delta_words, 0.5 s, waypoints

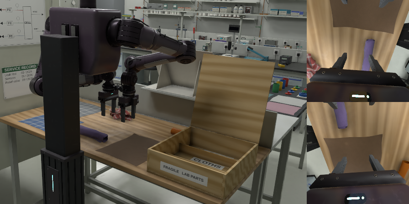R -106 551 1599, 0 100 0, 58 0 82, 70. L -219 550 1681, 0 100 0, -58 0 -81, 68. Base. Camera 1544, 1 28 96, 100 -4 0

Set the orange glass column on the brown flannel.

R right 2 near 1 L right 2 near 1 tipaway 0 B500385499
